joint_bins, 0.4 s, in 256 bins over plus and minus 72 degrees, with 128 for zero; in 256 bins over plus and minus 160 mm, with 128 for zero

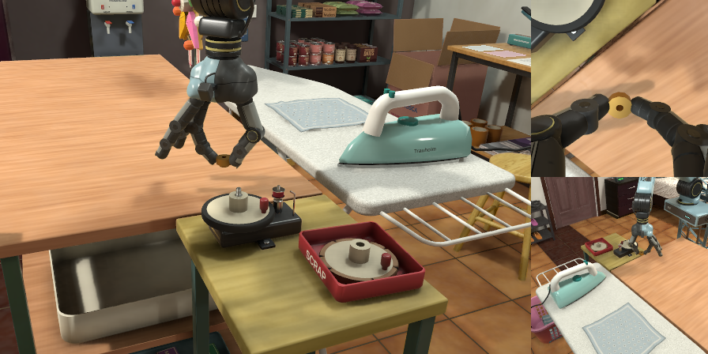R joints -6 35 29 105 -24 46 -103, 636 306 81, 1 0 -100, -87 50 -1, 21, tips 0 -23 175, 30 107 170, 0 21 178, -30 104 172. Torso joints 483. Camera 497 -562 432, 22 88 -41, 97 -23 4

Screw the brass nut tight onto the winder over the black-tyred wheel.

152 123 144 134 123 132 73 10 128 128 128 128 131 126 128 128 128 128 125 129 128
